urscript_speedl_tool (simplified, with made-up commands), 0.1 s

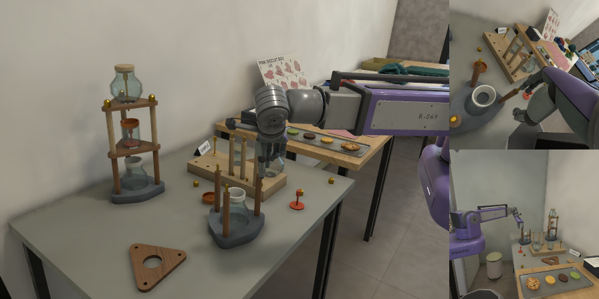R 106 393 791, 0 100 1, 19 -1 98, 44, tips 14 18 122, 24 76 123, 6 77 122, -8 31 78, -18 32 70. Base. Camera 587, 1 40 92, 100 -2 0

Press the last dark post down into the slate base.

speedl(in_tool([-0.006, 0.005, 0.033, 0.00, 0.00, 0.00]), a=5)
rq_move(134)
set_thumb([0.000, 0.000, 0.000])
set_index([0.000, 0.000, 0.000])
set_middle([0.000, 0.000, 0.000])
set_ring([0.000, 0.000, 0.000])
set_little([0.000, 0.000, 0.000])
set_base([0.000, 0.000, 0.00])
